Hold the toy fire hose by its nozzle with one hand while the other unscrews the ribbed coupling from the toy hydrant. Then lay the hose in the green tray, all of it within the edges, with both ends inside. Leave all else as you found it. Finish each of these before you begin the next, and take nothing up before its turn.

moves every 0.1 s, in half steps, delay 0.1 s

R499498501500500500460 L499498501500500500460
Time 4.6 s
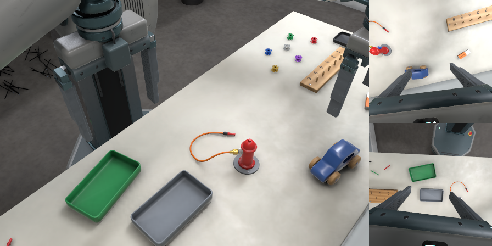C546 R468607359500600500577500564128e396577335 L586630391500600500577500564128e585596469

R507502502501510504460e507490502 L489498503500510500460e500492500
R518510502504524510460e514470506 L475500502500526500460e504478507
R527514502505536514460e524452510 L463502505500538500460e505466514
R531516503507540516460e527444513 L459504506500546500460e507460516
R533516502507542516460e529442516 L456502506500546500488e504456516
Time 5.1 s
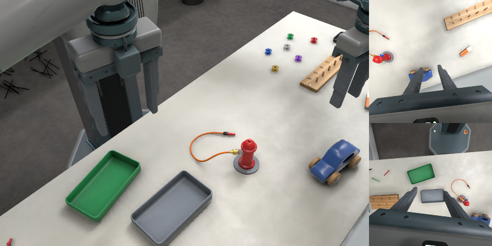C546 R471609359494600503585504552088e398573336 L582630391500600500586499551037e585593470

R533518502507544516460e532442519 L455502505499546501500e504454513
R534518500505544514500e535444519 L453504506499546501500e498456510
R534518500505544514464e538446522 L455504505500546503500e499470504
R535516502505544514500e544458519 L456504506501548501500
R534516503507544516500e549480513 L455502505500548500500
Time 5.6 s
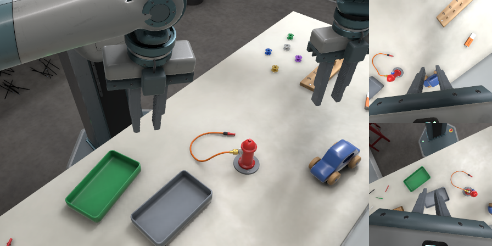C546 R478614359484598513597513522026e405560340 L572631392500600500598500518036e586583474

R535516502507542516500e551498506 L455502505500548500500e493484496
R534518503507542516500e551508504 L455504505500546500500e493482496
R535518502507542516500e551512504 L455502505500546500500e494488494
R534518503507544516500e549514505 L455504505499546501500e496502490
R535518502507544516500e547516505 L455504505500546503500
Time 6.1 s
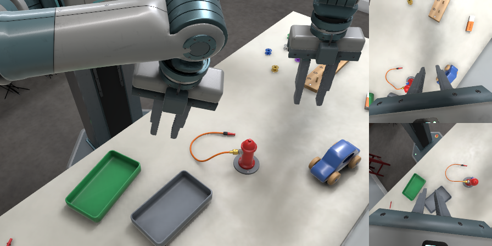C546 R486618359478594524596525491026e415558342 L562632392501600500598499481036e585580473

R537516503507542516500e547518505 L455504505501546501500
R537516503507542516500e547518505 L455502505500546500500
R537516503507542516500e545518506 L453502504500546500500
R537516503505544514500 L455504505500548500500
R538518505507544516500 L455504505500548500500
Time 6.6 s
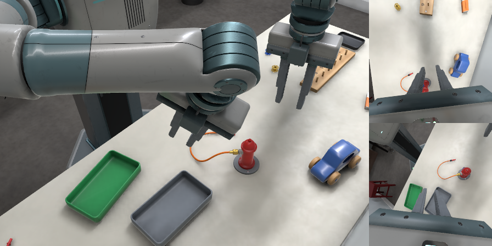C546 R495622359476590537584538462026e425561344 L553633393500600500586500448036e585581471

R538518502507544516500 L455504505500546500500
R538518502507542516500 L455504505500546500500
R538516502507542516500 L455504505500546500500
R538516505507542516500 L455502505500546500500
R540516503507544516500 L455502505501546501500
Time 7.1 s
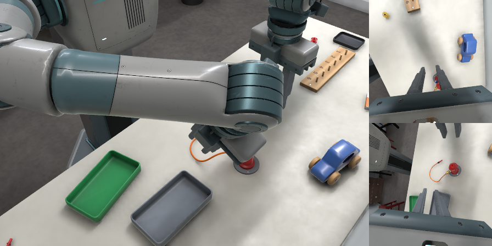C546 R503626360480584550562550440026e433565345 L543635394501600500562500421036e583582467

R540516503507544516500 L455504505501546501500
R540518501507544516500 L456504504500548500500
R540516501507544516500e527522507 L456504504499548501500
R537516503507544516500e523518506 L462504504499546501500
R531514506507542516500 L463504505500546500500
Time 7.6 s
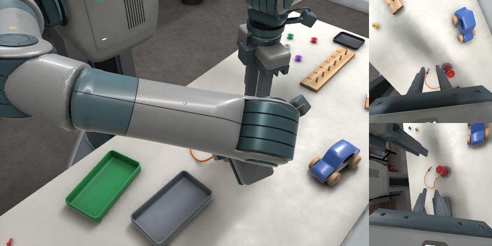C546 R512630360488579560533560427026e439570346 L533636394500600500530500405036e581584463

R527512505507542516500 L467504504500546500500
R521510505507542516500 L470506504500546500500e492504486
R517508503505536511500 L473508504500546500500
L473510504500544500500
L467528504500534500500
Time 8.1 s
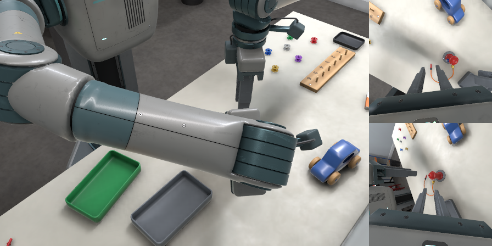C546 R518632360498575566503566425026e440573345 L527638395500600500495500400036e579585460

L459558504500520500500
L463576505
L476578504
L491556503
hold
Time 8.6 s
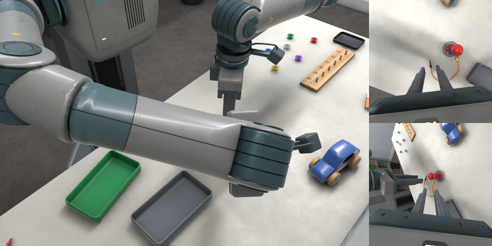C546 R518633360499575566501566425026e439573345 L520651396500600500483500402036e578592457

L499508501
hold
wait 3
R499498504
R497496506 L500496503
hold
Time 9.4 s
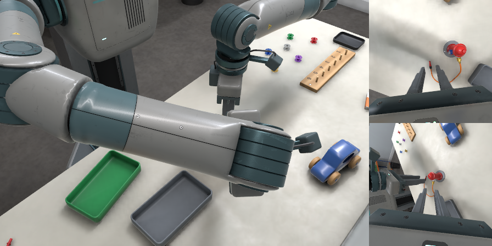C546 R518633360499575566502566425026e439573345 L520653395500600500483500402036e578595457

hold
hold
L499502501
L499518501
L499536501
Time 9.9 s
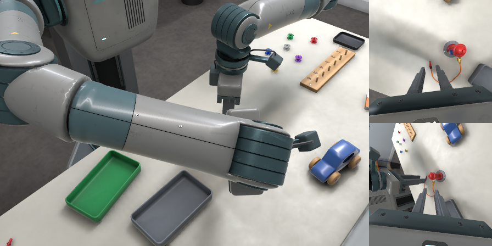C546 R518632361499575566502566425026e438572345 L520653396500600500483500401036e578595457

L500544500
L500538500
L499524501499500501500
hold
hold
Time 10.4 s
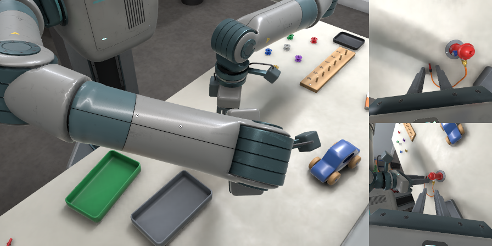C546 R518632361499575566502566425026e438572345 L520661395500600500483500402036e578600457

L500498503500500500464
hold
hold
hold
R501500501 L500494500
R510510499 L500474500
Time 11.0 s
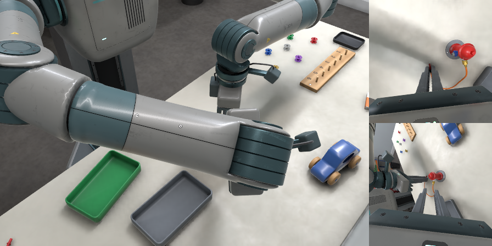C546 R518632361499575566502566425026e438572345 L520661396500600500483500402008e578600457

R518524499499502501500 L499452504
R517540514 L496442513497496506500
R511550531 L491450525496490513500
R502548542500500500500 L490468530493482521500e529500547
R499540540 L488480528490478527500
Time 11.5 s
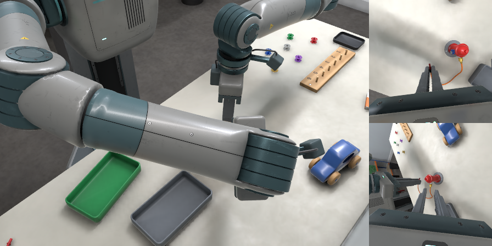C546 R521639362499575566501566425026e441576345 L520653397497600498485498401008e579596459

R498524527 L488490525488474531500
R498510513 L487494527488474531500
L487498530488474531500
L487498530487474532500
L485500531487474532500
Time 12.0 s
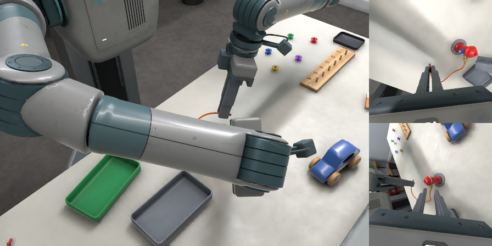C546 R521644367499575566501566425026e440578344 L517650403477597488505488401008e587602474

L487500532488474534500
L487498532488474531500
L488498531488474531500
L488498531487474532500
L490498530488474531500
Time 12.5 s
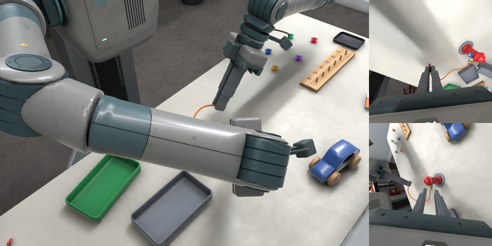C546 R521644367499575566501566425026e440578344 L515651410459587472529483406008e593611494

L493498521493482521500
hold
hold
hold
hold
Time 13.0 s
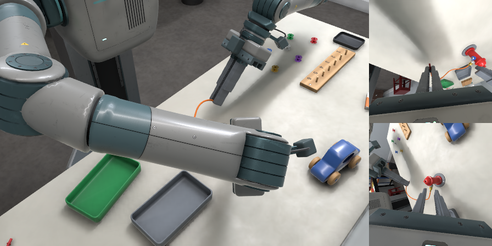C546 R521644367499575566501566425026e440578344 L514650413451579462542483411008e594617506

hold
hold
R497498500 L497498500
hold
L497500500499500501500
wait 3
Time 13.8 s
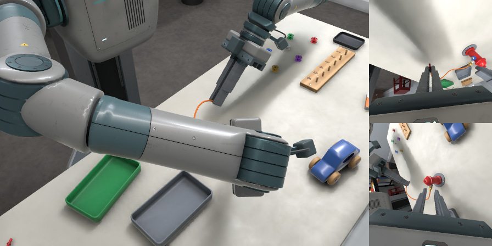C546 R521644367499575566501566425026e440578344 L513651413451578462542483411008e594617506

R496514515e506504500
R495530530e501508499
R497538537
R498534533
R498522521501500499500
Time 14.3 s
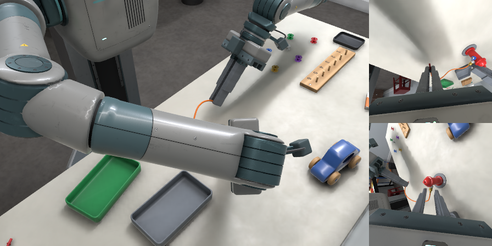C546 R521648371499575566501566425026e440579344 L513651413450578462542483411008e594617507

hold
hold
R497498500500500500474
hold
hold
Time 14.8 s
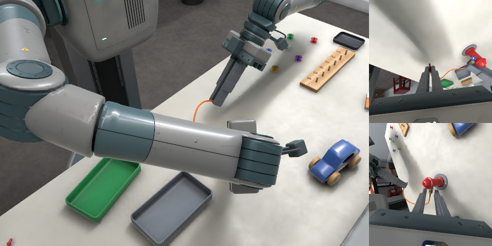C546 R521651373499575567501567425021e440580344 L513651413451578462542483411008e594617507

hold
R499498501496500499500
R497500500483500500500
R499500499467500498500
R499500499456500498500
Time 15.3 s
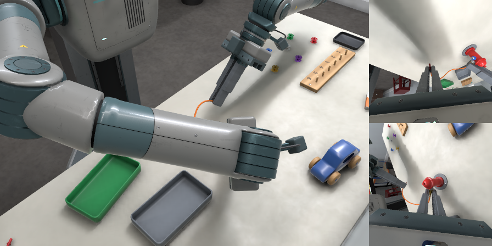C546 R521651373499578562501562422011e439579344 L513651413451578462542483411008e594617507

R499500499455498499500
R499500499469498500500
hold
hold
hold
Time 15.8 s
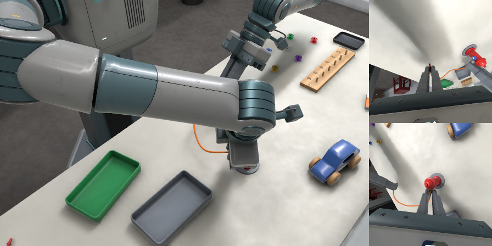C546 R521652373499591542502542409011e439566347 L513651413451578462542483411008e594617507

R497500497
R497502494500500500510
hold
L497498500
R497502503504500499500
R497504506508500500500
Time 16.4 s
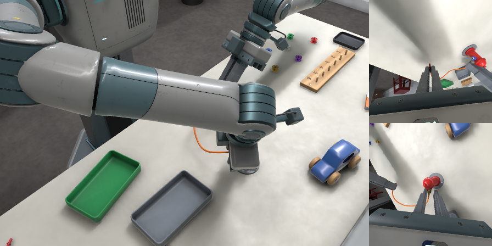C546 R521652372499591542502542409021e439566347 L514651413450578462542483411008e594617507

R497510508511500500491
R498512510511500500500
R498516507511502500500
R498516507511500500500
R497512506511500500500
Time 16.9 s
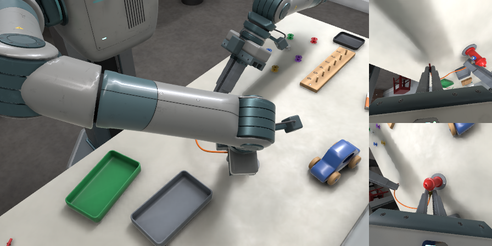C546 R521654374499587549501549413014e439571346 L513651413451578462542483411008e594617507

R499508504511500500500
R499504504
R499500504
R497496506
R498494507
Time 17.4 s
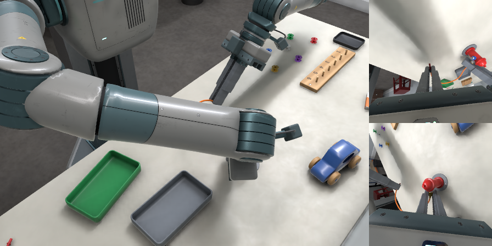C546 R521656376499584555501555416013e439575345 L513651413451578462542483411008e594617507

R499490504504500499500e504500501
R499484501508500500500
R499480499511500500500
R497480497513500499500
R499480496513500499500
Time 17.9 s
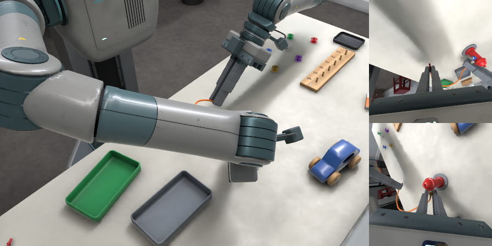C546 R520654375499581558501558419014e439575345 L513651413451578462542483411008e594617507

R499480496513500499500
R499484499513500499500
R497486500513500499500
R499490501
R500492503506500500500
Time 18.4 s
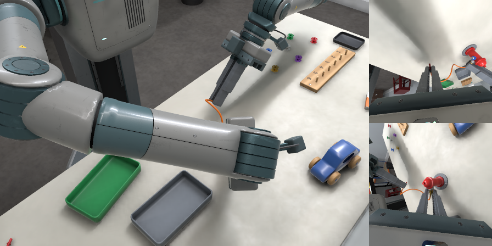C546 R520651374499576565501565424014e439579344 L513651413451578462542483411008e594617507

R499494504
hold
hold
R499496504500500500487
hold
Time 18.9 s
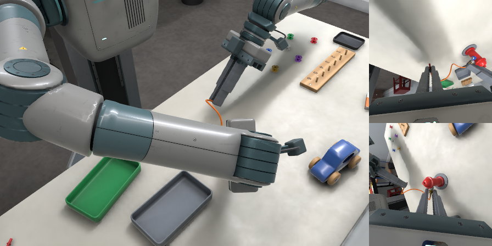C546 R520651374499575566501566425013e439580344 L513651413451578462542483411008e594617507

hold
hold
R499496504493498498500
R499498501477498500500
R499500499463500499500
R499500499455500499500
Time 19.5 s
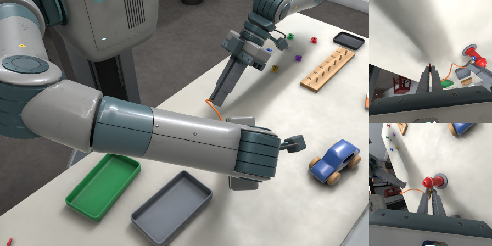C546 R520651373499579562501562421011e439577344 L513651413451578462542483411008e594617507

R499500499453500498500
R499500499453498498500
R499500499453498498500e519420540
R499500499455500499500
R499498499452500499500
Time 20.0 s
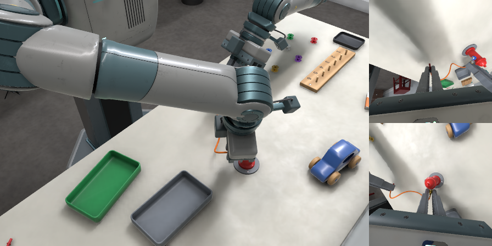C546 R520652373500595530502530405011e440560350 L513651413450578462542483411008e594617507

R497498497452500499500
R497498497452500499500e535448550
R497498497452500499500e536462546
R496498496452500499500e539476540
R496498496452500499500
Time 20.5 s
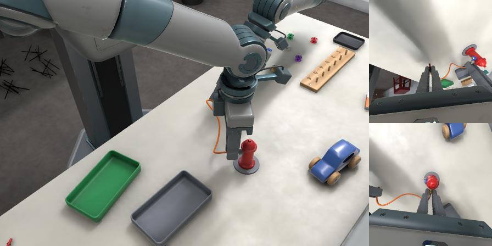C546 R520652372500600494501494400011e446544361 L513651413450578462542483411008e594617507

R494498497452500499500e552476553
R494498497451500498500e553486552
R496498499460500499500
R497496500476500498500
R497496500
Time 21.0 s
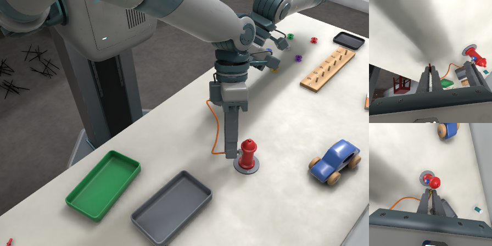C546 R520652371501591459501459409011e456539372 L514651413450578462542483411008e594617507

hold
hold
hold
R484496498 L484498498501498499500
R472494494501500501500 L468496495504494499500
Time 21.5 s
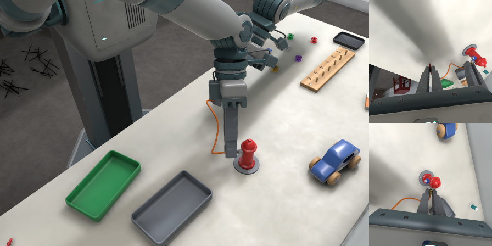C546 R520652371501590456501456410011e458539374 L513651413450578462542483411008e594617506

R463486485506498500500 L451490484509486497500
R462478475510498502500 L441486474513476499500
R464468466513498502500 L437482464518468499500
R467466463513498502500 L436480459521462499500
R468464461513496502500 L436480457523460497500
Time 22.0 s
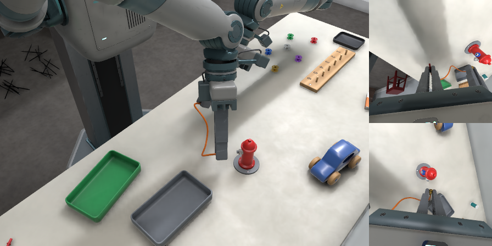C546 R513648368501592460503460409011e449537368 L504649409456581462553489416008e592615492

R468466461513496502500 L437480455523460497500
R468468461514496500500 L437484455523460497500
R469470463514498500500 L437486455523460497500
R471472464514498500500 L436488454524458499500
R471474464513498502500 L436490454524458499500
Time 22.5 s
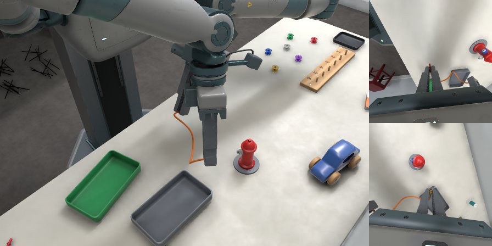C546 R507641359501595470505470405011e434536360 L490645399468588466576502435008e582606464

R471476464513496502500 L438494454523458497500
R469478466513496502500 L438494454523460497500
R471478467514496500500e452514477 L438494454521460499500
R469480468514498500500 L437496452521460499500
R469480468513498502500 L438498451521460499500
